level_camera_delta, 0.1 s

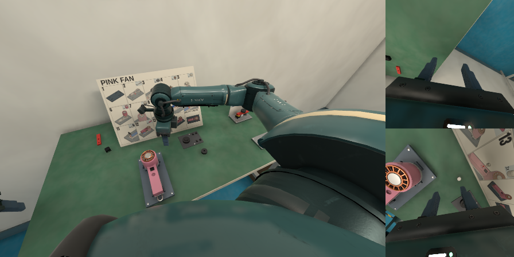R -110 428 373, -6 100 5, 0 -5 100, 50. L -482 389 75, -24 94 23, -74 -2 -67, 60. Base. Camera 502, 0 71 71, 100 0 0

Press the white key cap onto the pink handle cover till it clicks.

R492501519496529496500 L500500500 B500500500
